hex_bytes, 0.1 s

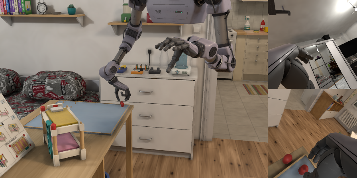R -79 620 1862, 0 100 0, 98 0 19, 31, tips 15 24 124, 23 70 125, 5 70 125, -11 40 66, -27 38 59. L 112 202 1075, -71 54 -45, 34 83 45, 96, tips 15 12 123, 26 -105 124, 5 -106 125, -16 -106 122, -40 -102 103. Base. Camera 679, 0 28 96, 100 0 0

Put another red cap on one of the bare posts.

7FD800861800800800AE1800800800800800800800800800800800800800800800800800800800800800000800800800800800800800800800800800800800800800800800800
